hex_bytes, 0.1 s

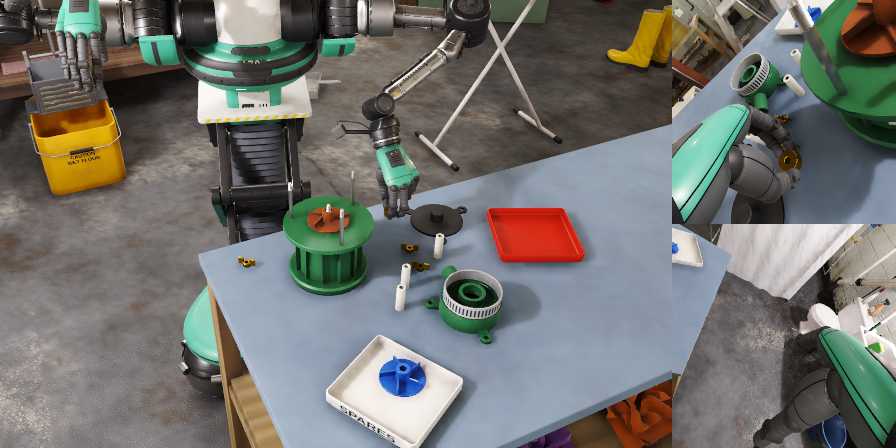R -436 542 1164, 0 100 0, 13 0 -99, 96, tips 15 -12 123, 21 106 124, 4 106 125, -13 107 122, -28 104 102. L 124 876 1185, 0 100 1, -41 0 91, 19, tips 14 -29 124, 24 -62 125, 6 -62 125, -10 -43 56, -22 -42 51. Base. Camera 1782, 0 61 79, 100 -1 0

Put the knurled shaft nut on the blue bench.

80080080080080080000080080080080080080080080080080080080080080080080280489F8038088DBF54800800800800800800800800800800800800800800800800800800
